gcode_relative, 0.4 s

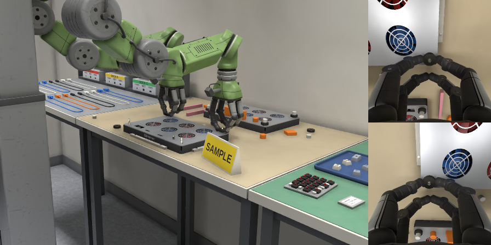R 484 -196 43, 3 0 -100, -5 100 0, 19, tips 18 -18 146, 18 17 147, -18 7 143, -18 -5 142. L 486 70 43, 2 0 -100, 5 100 0, 19, tips 18 17 147, 18 -18 146, -18 -7 143, -18 5 143. Base. Camera -424 -1016 382, 64 72 -26, 75 -66 1

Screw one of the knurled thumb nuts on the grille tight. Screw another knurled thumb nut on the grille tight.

T1 G91 G1 X-6.9 Y-12.9 Z-0.4 A-0.1 B0.3 C-49.0 S4.6
T2 G91 G1 X-7.8 Y-12.8 Z-0.2 A0.2 B0.3 C-49.0 S4.2
T2 M100 (thumb) 0.3 0.9 1.0
T2 M100 (index) -1.0 -1.3 1.1
T2 M100 (middle) 0.0 -1.0 0.0
T2 M100 (ring) 0.0 1.8 0.5
